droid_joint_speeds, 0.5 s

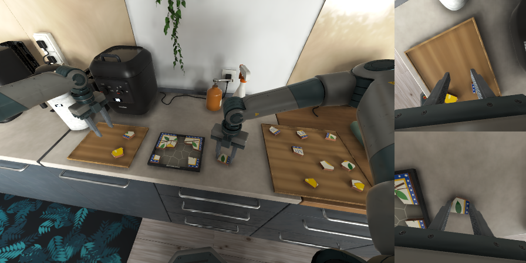R joints 95 38 -112 120 -97 71 -66, 504 -166 22, 0 0 -100, -52 -86 0, 48. L joints 86 48 -89 82 87 -87 94, 683 372 72, 0 0 -100, 86 -51 0, 56. Torso joints 760. Base. Head -6 46. Camera 137 -8 586, 69 -7 -72, -10 -99 0

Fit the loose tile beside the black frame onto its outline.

[0.09, -0.13, 0.10, -0.06, 0.16, 0.08, -0.06, 0.70, 0.00, 0.00, 0.00, 0.00, 0.00, 0.00, 0.00, 0.56, 0.000, 0.000, 0.000, 0.000, 0.00, 0.00]
